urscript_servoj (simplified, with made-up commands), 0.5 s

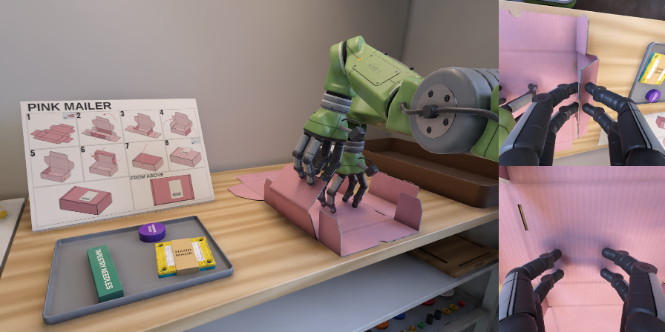R joints -18 13 52 28 34 -109 -37, 587 -34 19, 8 1 -100, -1 100 1, 60, tips 18 -38 146, 18 38 146, -18 38 147, -18 -38 147. L joints -17 -8 85 31 36 -134 -26, 535 116 130, 10 21 -97, -3 98 21, 4, tips 18 12 147, 18 -8 147, -18 -10 148, -18 9 146. Torso joints 676. Base. Camera 15 547 353, 84 -45 -29, -46 -89 3
right: servoj([-0.3215, 0.2345, 0.9146, 0.4923, 0.5914, -1.9006, -0.6504])
right: rq_move(134)
right: set_thumb([0.018, -0.038, 0.146])
right: set_index([0.018, 0.038, 0.146])
right: set_middle([-0.018, 0.038, 0.147])
right: set_ring([-0.018, -0.038, 0.147])
left: servoj([-0.3025, -0.1336, 1.4773, 0.5435, 0.6266, -2.3387, -0.4557])
left: rq_move(247)
left: set_thumb([0.018, 0.012, 0.147])
left: set_index([0.018, -0.008, 0.147])
left: set_middle([-0.018, -0.010, 0.148])
left: set_ring([-0.018, 0.009, 0.146])
set_torso([0.676])
set_base([0.000, 0.000, 0.0000])

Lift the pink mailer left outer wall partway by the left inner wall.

right: servoj([-0.3243, 0.2295, 0.8876, 0.5003, 0.5664, -1.8597, -0.6651])
right: rq_move(124)
right: set_thumb([0.018, -0.036, 0.147])
right: set_index([0.018, 0.044, 0.148])
left: servoj([-0.3000, -0.1272, 1.4735, 0.5410, 0.6282, -2.3365, -0.4576])
left: rq_move(202)
left: set_thumb([0.018, 0.021, 0.146])
left: set_index([0.018, -0.021, 0.147])
left: set_middle([-0.018, -0.021, 0.147])
left: set_ring([-0.018, 0.020, 0.147])
